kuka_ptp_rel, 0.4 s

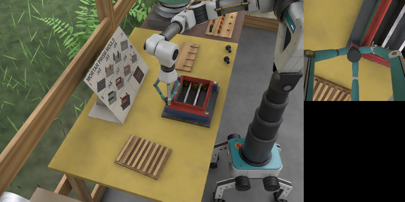R joints 72 14 -74 78 -111 96 85, 536 59 100, 0 0 -100, -91 42 -1, 25, tips 0 -19 198, 17 7 199, -14 11 198. Torso joints 450. Base. Camera 536 1020 1166, 5 -67 -74, -100 -3 -4

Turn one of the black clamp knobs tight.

GRIP(20.2)
SET_thumb({thumb_x -1.0, thumb_y -27.5, thumb_z 10.1})
SET_index({index_x 45.3, index_y 7.7, index_z 21.3})
SET_middle({middle_x -24.1, middle_y 35.9, middle_z 18.0})
